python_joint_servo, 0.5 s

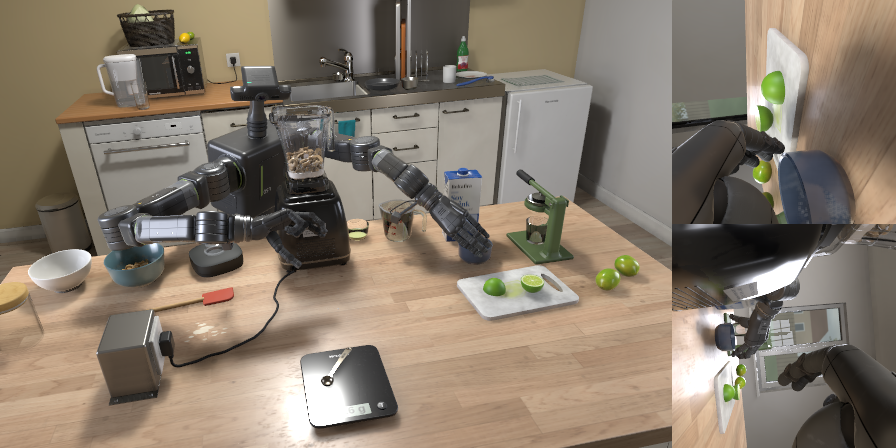R joints 98 88 -78 100 151 -38 -107, 544 -379 1046, 83 18 -53, 8 90 43, 82, tips 15 -2 124, 23 93 127, 6 97 125, -10 40 66, -21 39 60. L joints 103 -11 -91 28 53 -49 -10, 795 -15 953, 54 51 -67, -68 73 0, 96, tips 16 12 123, 21 -104 125, 4 -106 126, -13 -107 122, -27 -102 104. Torso joints 186. Camera 1213 -1174 1628, -53 72 -45, 82 57 -5
right.servo_j([1.717, 1.543, -1.368, 1.740, 2.639, -0.663, -1.872])
right.gripper.move(0.082)
right.move_thumb(0.015, -0.002, 0.124)
right.move_index(0.023, 0.093, 0.127)
right.move_middle(0.006, 0.097, 0.125)
right.move_ring(-0.010, 0.040, 0.066)
right.move_little(-0.021, 0.039, 0.060)
left.servo_j([1.804, -0.185, -1.594, 0.481, 0.918, -0.848, -0.179])
left.gripper.move(0.096)
left.move_thumb(0.016, 0.012, 0.123)
left.move_index(0.021, -0.104, 0.125)
left.move_middle(0.004, -0.106, 0.126)
left.move_ring(-0.013, -0.107, 0.122)
left.move_little(-0.027, -0.102, 0.104)
torso.move(0.186)

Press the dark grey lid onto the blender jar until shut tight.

right.servo_j([1.698, 1.616, -1.358, 1.780, 2.626, -0.624, -1.507])
right.gripper.move(0.069)
right.move_thumb(0.015, 0.006, 0.124)
right.move_index(0.023, 0.089, 0.126)
right.move_middle(0.006, 0.088, 0.125)
right.move_little(-0.021, 0.039, 0.059)
left.servo_j([1.962, -0.078, -1.587, 0.865, 0.865, -1.130, 0.084])
left.move_thumb(0.016, 0.011, 0.124)
left.move_index(0.021, -0.106, 0.125)
left.move_little(-0.028, -0.105, 0.102)
